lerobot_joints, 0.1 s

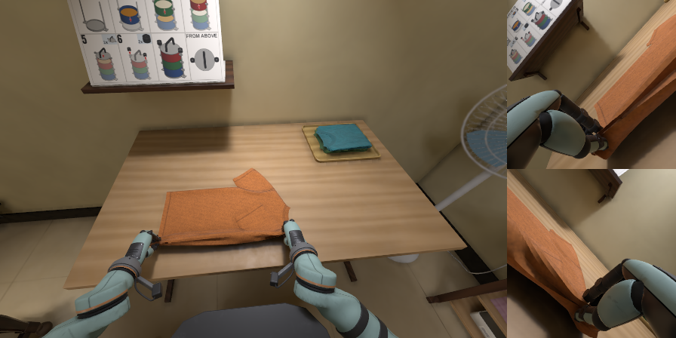R joints -6 23 -40 130 -15 -73 71, 366 -131 822, 42 0 -91, 91 0 42, 2, tips 12 28 105, 18 42 105, 3 42 107. L joints -13 45 -26 134 -6 -58 75, 366 251 825, 42 0 -91, -91 0 -42, 0, tips 13 -30 105, 18 -44 106, 3 -41 106. Torso joints 259. Base. Head -5 42. Camera 130 -7 1384, 66 -7 -75, -9 -100 1
{"right_j1.pos": -6.0, "right_j2.pos": 22.9, "right_j3.pos": -39.8, "right_j4.pos": 130.0, "right_j5.pos": -15.4, "right_j6.pos": -73.0, "right_j7.pos": 71.2, "right_grip.pos": 2, "right_thumb_x.pos": 12.4, "right_thumb_y.pos": 27.8, "right_thumb_z.pos": 105.1, "right_index_x.pos": 17.8, "right_index_y.pos": 41.7, "right_index_z.pos": 105.4, "right_middle_x.pos": 2.8, "right_middle_y.pos": 42.2, "right_middle_z.pos": 107.2, "left_j1.pos": -12.9, "left_j2.pos": 44.8, "left_j3.pos": -25.5, "left_j4.pos": 133.6, "left_j5.pos": -5.6, "left_j6.pos": -58.2, "left_j7.pos": 74.9, "left_grip.pos": 0, "left_thumb_x.pos": 13.3, "left_thumb_y.pos": -30.2, "left_thumb_z.pos": 105.3, "left_index_x.pos": 18.2, "left_index_y.pos": -44.1, "left_index_z.pos": 106.1, "left_middle_x.pos": 2.9, "left_middle_y.pos": -41.2, "left_middle_z.pos": 105.6, "t1.pos": 259.0, "forward.pos": 0.0, "left.pos": 0.0, "turn_left.pos": 0.0, "pan.pos": -5.1, "tilt.pos": 42.0}

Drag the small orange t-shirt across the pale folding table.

{"right_j1.pos": -7.6, "right_j2.pos": 24.2, "right_j3.pos": -41.6, "right_j4.pos": 130.2, "right_j5.pos": -18.3, "right_j6.pos": -72.1, "right_j7.pos": 73.6, "right_grip.pos": 0, "right_thumb_x.pos": 18.4, "right_thumb_y.pos": 69.9, "right_thumb_z.pos": 79.8, "right_index_x.pos": 14.3, "right_index_y.pos": 14.7, "right_index_z.pos": 88.6, "right_middle_x.pos": 5.4, "right_middle_y.pos": 24.3, "right_middle_z.pos": 95.5, "left_j1.pos": -15.5, "left_j2.pos": 44.5, "left_j3.pos": -25.8, "left_j4.pos": 133.6, "left_j5.pos": -9.0, "left_j6.pos": -56.1, "left_j7.pos": 75.6, "left_grip.pos": 0, "left_thumb_x.pos": 19.4, "left_thumb_y.pos": -72.5, "left_thumb_z.pos": 78.6, "left_index_x.pos": 14.1, "left_index_y.pos": -14.2, "left_index_z.pos": 87.8, "left_middle_x.pos": 5.0, "left_middle_y.pos": -27.2, "left_middle_z.pos": 96.9, "t1.pos": 258.1, "forward.pos": 0.0, "left.pos": 0.0, "turn_left.pos": 0.0, "pan.pos": -5.0, "tilt.pos": 42.0}
